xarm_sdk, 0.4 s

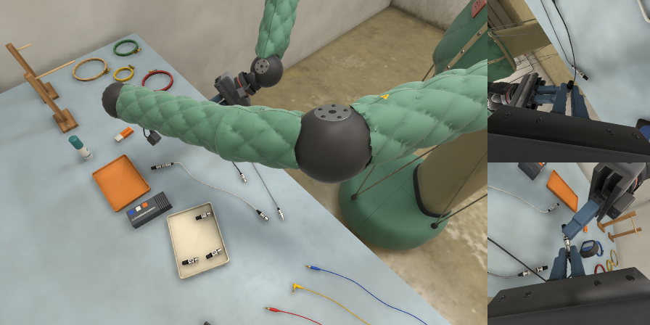R 845 270 904, 78 35 -52, 59 -15 79, 9. L 870 307 907, -62 -43 -66, 77 -18 -61, 10. Camera 604 818 1527, 13 -53 -84, -98 -19 -3
right.set_servo_cartesian([845.3, 269.8, 904.4, 123.1, -18.8, 102.2])
right.set_gripper_position(67)
left.set_servo_cartesian([869.6, 307.2, 906.9, -137.2, 26.0, 99.2])
left.set_gripper_position(78)

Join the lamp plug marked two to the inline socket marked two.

right.set_servo_cartesian([846.6, 275.4, 904.7, 123.0, -18.9, 102.5])
right.set_gripper_position(0)
left.set_servo_cartesian([869.1, 305.5, 906.9, -137.1, 26.2, 99.3])
left.set_gripper_position(0)
